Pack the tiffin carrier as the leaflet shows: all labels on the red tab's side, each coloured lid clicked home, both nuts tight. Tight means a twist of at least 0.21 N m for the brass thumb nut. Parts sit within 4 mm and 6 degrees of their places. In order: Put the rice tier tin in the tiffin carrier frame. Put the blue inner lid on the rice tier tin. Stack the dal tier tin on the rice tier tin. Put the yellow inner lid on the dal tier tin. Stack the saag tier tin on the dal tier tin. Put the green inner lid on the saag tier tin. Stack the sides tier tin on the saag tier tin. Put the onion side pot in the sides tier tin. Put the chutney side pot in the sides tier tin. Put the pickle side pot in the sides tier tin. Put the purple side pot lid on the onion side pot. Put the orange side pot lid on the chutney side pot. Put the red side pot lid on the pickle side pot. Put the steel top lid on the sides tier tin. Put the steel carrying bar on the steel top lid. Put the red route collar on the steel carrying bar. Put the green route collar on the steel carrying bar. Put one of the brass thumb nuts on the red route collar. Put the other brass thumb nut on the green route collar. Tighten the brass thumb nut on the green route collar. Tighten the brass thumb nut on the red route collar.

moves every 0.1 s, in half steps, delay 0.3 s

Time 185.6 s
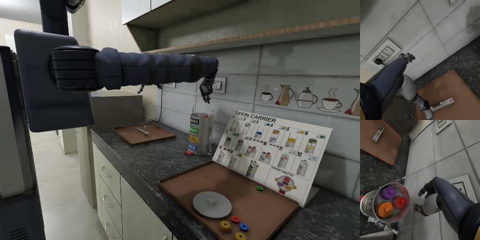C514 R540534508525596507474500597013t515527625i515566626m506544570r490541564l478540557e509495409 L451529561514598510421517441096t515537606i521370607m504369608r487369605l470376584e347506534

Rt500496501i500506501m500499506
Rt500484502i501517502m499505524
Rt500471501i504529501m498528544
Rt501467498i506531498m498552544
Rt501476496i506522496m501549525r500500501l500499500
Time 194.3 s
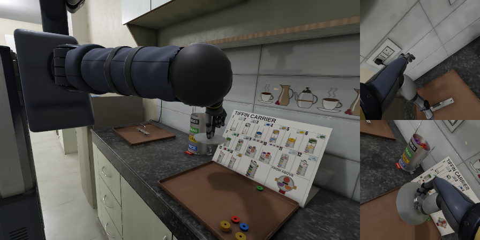C514 R532555424500600500534500594013t516532624i525559625m507561625r490543556l478541551e509501323 L451529561514598510421517441096t515537606i521370607m504369608r487369605l470376584e347506534

R501450599501498498500
R502452601501498498500e521476596
R501454599e514472602
R502456601500496500500e507476600
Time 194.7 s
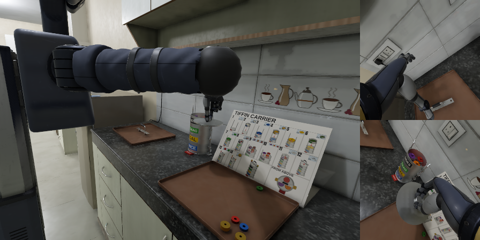C514 R532543445500600500532501595013t516532624i525559625m507561625r490543556l478541551e517499342 L451529561514598510421517441096t515537606i521370607m504369608r487369605l470376584e347506534

R500460602e500480604
R501464606502498499500e492480606
R501470606501498498500
R503478605501496498500
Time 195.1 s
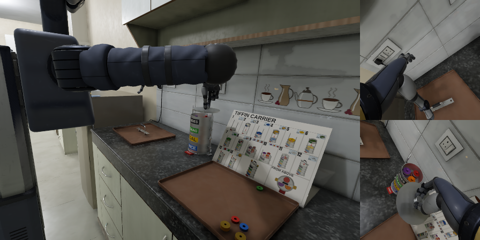C514 R533533466500600500530501595013t516532624i525559625m507561625r490543556l478541551e521494364 L451529561514598510421517441096t515537606i521370607m504369608r487369605l470376584e347506534

R502490601
R501516583502496499500
R502540558
R504566528
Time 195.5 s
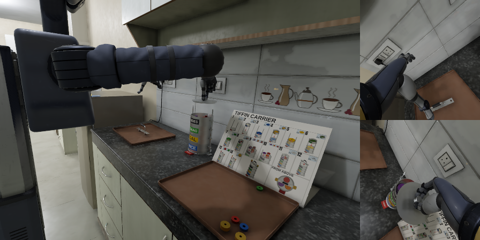C514 R533527489500600500528500596013t516532624i525559625m507561625r490543556l478541551e518490387 L451529561514598510421517441096t515537606i521370607m504369608r487369605l470376584e347506534

R502576508e501532504
R501564498m498486493
R501540498
R500522500
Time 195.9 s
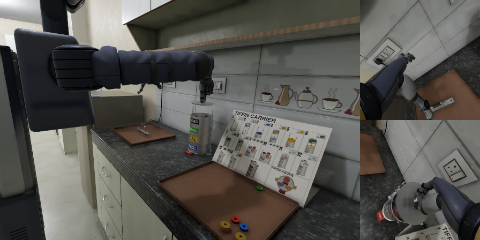C514 R533534503500600500526500597013t516532624i525559625m507561625r490543556l478541551e513495401 L451529561514598510421517441096t515537606i521370607m504369608r487369605l470376584e347506534

R500508500
R500502500
hold
hold
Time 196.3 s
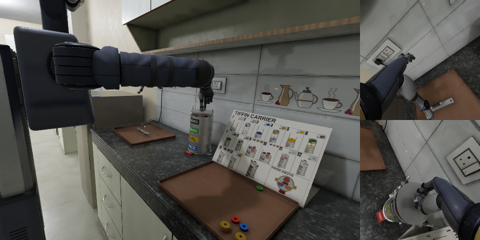C514 R533545503500600500526500597012t516533624i524559625m505561625r490543556l478541551e514499400 L451529561514598510421517441096t515537606i521370607m504369608r487369605l470376584e347505534

hold
hold
R498502499498500501500
R499506498497500503500
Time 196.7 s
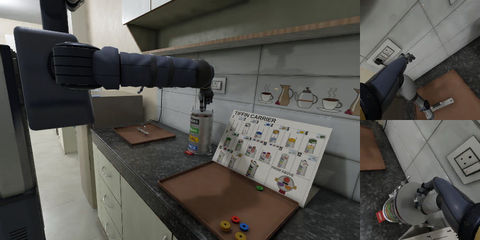C514 R534545503500600500526499597012t516533624i524559625m505561625r490543556l478541551e514499400 L451529561514598510421517441096t515537606i521370607m504369608r487369605l470376584e347505534

R499512498
R500516500
R500516500t500521493
R499514498
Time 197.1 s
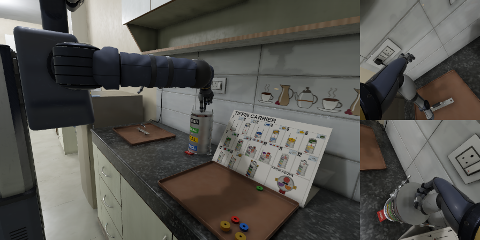C514 R533546502499600499526501596012t516533624i524559625m505561625r490543556l478541551e513499401 L451529561514598510421517441096t515537606i521370607m504369608r487369605l470376584e347505534

R498508499
hold
hold
Lt500499500i501501501
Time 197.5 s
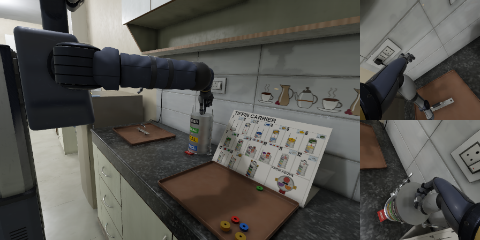C514 R533549502499600499526501597012t516533624i524559625m505561625r490543556l478541551e513501401 L451529561514598510421517441096t515537606i521370607m504369608r487369605l470376584e347505534

Lt500495505i501506507m501504504r500509505l500501501
Lt501488511i502515513m501511510r499546510l501520516
Lt501482514i502519514m502518514r501580488l505561517
Lt501482511i502518510m502519512r502574464l509579488
Lt501487506i501511505m501514507r503541457l507559459
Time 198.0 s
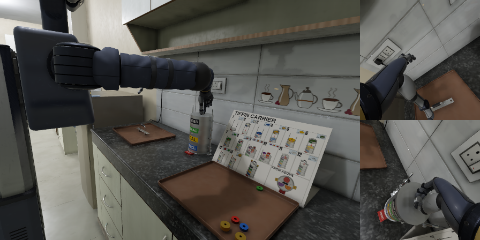C514 R533549502499600499526501596012t516533624i524559625m505561625r490543556l478541551e513501401 L451529561514598510421517441096t515534609i522373611m504371610r487376608l470377586e347505534

Lt499493502i500505502m500507503l504523463
Rt499522492 Lt499497501l501503481
Lm500501501
Lr500500498l500500496
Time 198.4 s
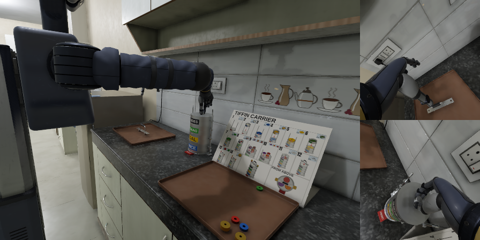C514 R533549502499600499526501597012t516533624i524559625m505561625r490543556l478541551e513501401 L451529561514598510421517441096t516514622i524393624m506392624r489459574l478461571e347505534

Lr500500498l500500498
Lr500500498
Rt499511497i499496499m501493497 L498508501t500492501i500513501m500509500r500500497
R500500500t501500500i500499500m500499500 L493520506t500489501i500517501m500512500
R500498500t500499500i500501500m500501500 L487540512t500488501i500514501m500512500
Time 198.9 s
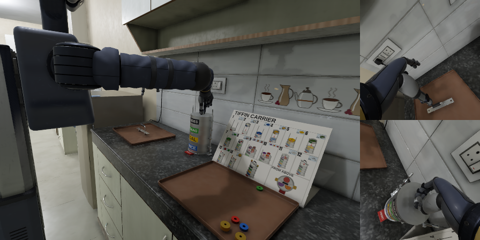C514 R533549502499600499526501596012t515533624i524559625m505561625r490543556l478541551e513501401 L451529561514598510421517441096t515512623i523394624m506394625r490460569l478461560e347505534

R500498500t500498500i500503500m499503500 L480562516t500488500i500513500m500512500
R500488500t499497500i500504500m500504500 L474580520t500488500i500513500m500512500
R500472500t499492500i500509500m500508500r500499502l500499501 L473588522t500488500i500511500m500512500
R502456493500504500500i500509500m501507500r500500504l501497503 L472592525t500488500i500512500m500512500
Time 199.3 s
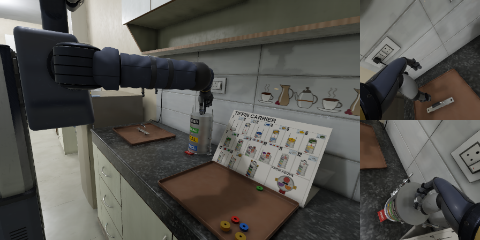C514 R533549502499600499526501596015t516531625i525560625m505562625r490543556l478541551e513501401 L450533562514598510421517441079t515501624i523410625m506405625r490460566l478461560e345506533

R504448484500512500500i499506500r500499504l500498505 L472596525t500489500i500505500m500512500
R512448461500522500500i499503500m501501500r500497504 L470594525500498500500t500490500i500505500m500505500
R518458432500532500500m501500500r500498504l500500502e523464435 L469594523t500497500m500505500
R528470409500538500500m501500500r500499505l501500502e526466414 L472590520t500497500m500503500
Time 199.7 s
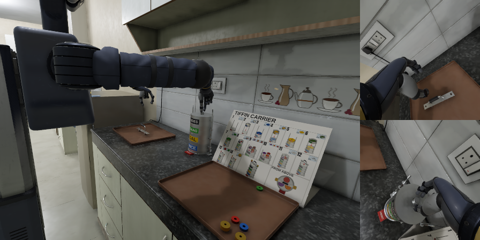C514 R533544502499600499527501596030t515524625i525568625m505569625r490542558l478540552e514499401 L444552567514599510421517441049t515487625i523425625m506420625r490460566l479461560e339509531

R531476396500538500500 L476582519i500502500m500502500
R532482391500536500500l501500502 L480566516t500490498i500505499m500504499r500499498l500500498
R532486391498534501500r500500501l500500502 L487544512t500498500i500502500m500502500r500499500l501500500
R532488391498534501500 L491526507i500499500m501500500r500500501
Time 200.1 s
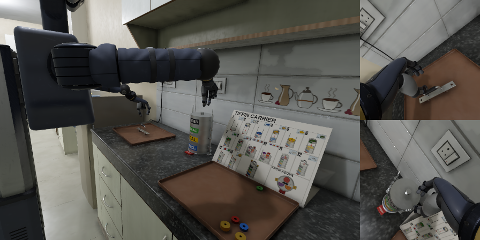C514 R537535489499600500547501588034t515522625i524571625m506571625r490540563l478539556e518492388 L438572572514599510421517441035t515479625i523430625m506429625r490460566l478461560e337512530

R530490392498534501500e500490411 L497510503l500500501
R531492389498534501500e495490416 L498504501m500499500
R531492389498532501500e491496415
R532494391500532500500e487502418
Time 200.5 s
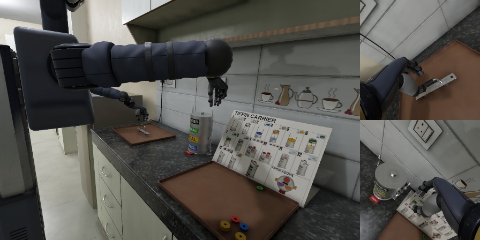C514 R544532466499600500568500573034t515522625i524571625m506571625r490540566l479539559e521490368 L435582575514599510421517441028t515475624i523432625m506431625r490460566l479461559e337514529

R532494391500534500500e484504419
R532496391498534501500e480506422
R532496391498534501500e478508429
R530498392498536501500e475508432
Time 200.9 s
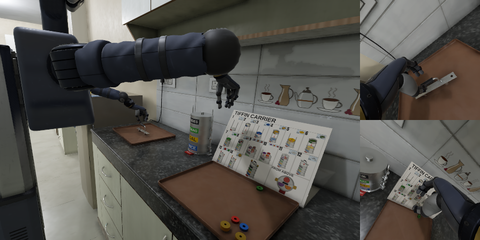C514 R550530443500600500584500554034t515522625i524571625m506571625r490540566l478539559e519489349 L435583575514599510421517441031t515476624i523431625m506430625r490460566l478461560e337515529

R530498392498536501500e472504437
R528498401498536501500
R524498416499536498500
R517498441499530498500
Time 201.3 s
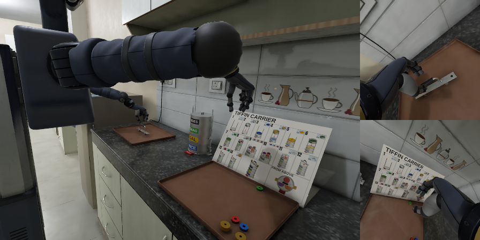C514 R557529419500600500595500530034t515522625i524571625m506571625r490540566l478539559e514491333 L435583575514599510421517441031t515476624i523431625m506430625r490460566l478461560e337514529

R510500468498520501500
R505500488498512501500
hold
hold
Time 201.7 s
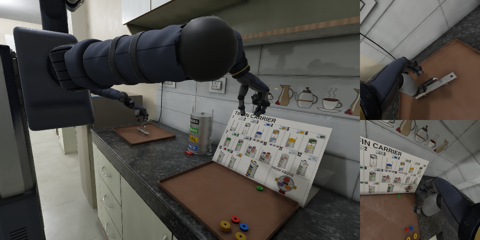C514 R562529401500600501600500506034t515522625i524571625m506571625r490540566l478539559e509492324 L435583575514598510421517441031t515476624i523431625m506430625r490460566l478461560e337515529

hold
hold
L500514500
L500530500500498500500
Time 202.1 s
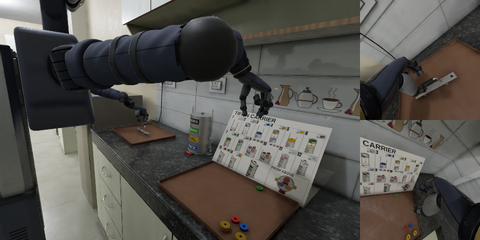C514 R562529400500600500600500500034t515522625i524571625m506571625r490540566l478539559e509492324 L435583575514599510421517441031t515476624i523431625m506430625r490460566l478461560e337515529

L500534500e509508502
L500526500
L500514500
L499508498
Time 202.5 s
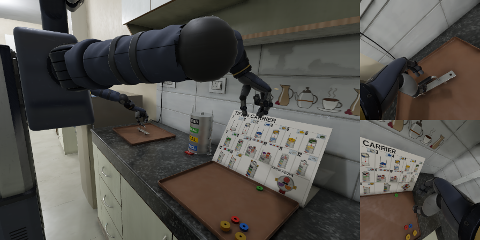C514 R562529400500600500600500500034t515522625i524571625m506571625r490540566l478539559e509492324 L435587575514599510422517440031t515476624i523431625m506430625r490460566l478461560e338516529

hold
hold
hold
L500500500t500495500i500504500m500505500
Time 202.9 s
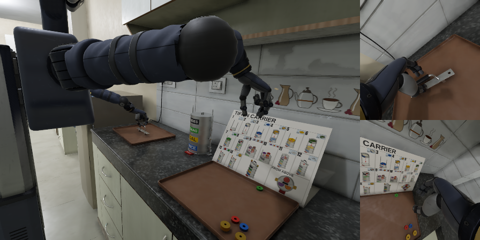C514 R562529400500600500600500501034t515522625i524571625m506571625r490540566l478539559e509492324 L435590575514599510422517440031t515476624i523431625m506430625r490460566l478461560e339517530

L500502500
Lt500495500i500505500m500505500
Lt500495500i500505500m500505500
Li500505500m500505500
Lt500496500i500505500m500505500
Lt500495500i500505500m500505500
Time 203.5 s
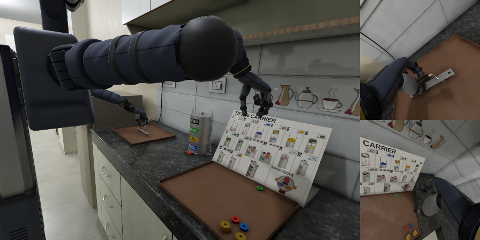C514 R562529400500600500600500501034t515522625i524571625m506571625r490540566l478539559e509492324 L435590575514599510422517440021t515471624i523435625m506435625r490460566l478461560e339517530

Lt499500500i500505500m500505500
Lt500494498i500502499m500503499
Lt501483494i499507497m500507496r500500497l501500498
Lt503472489i498510495m499510494
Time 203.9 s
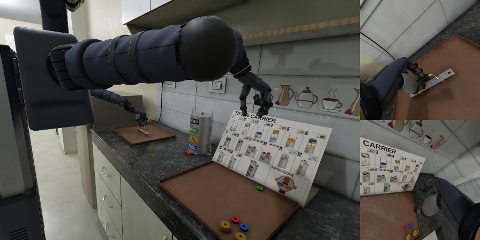C514 R562529400500600500600500501034t515522625i524571625m506571625r490540566l478539559e509492324 L435590575514599510422517440013t515468625i524440626m506440626r490460566l478461560e339517530

Lt503471488i497513495m499512493r500500497l501499497
Lm499513494r500500497
Lr500500497l501500498
L501496498i498514495r500500497l500500498
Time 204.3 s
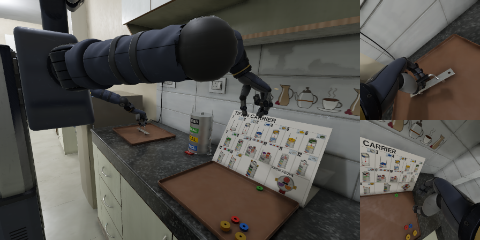C514 R562529400500600500600500500034t515522625i524571625m506571625r490540566l478539559e509492324 L435590575514599510422517440010t515466624i524441625m506441625r490460564l479461558e339517530

L501484498r500500497l500500498
L505466495
L518444476r500499497l500499498
L531432456
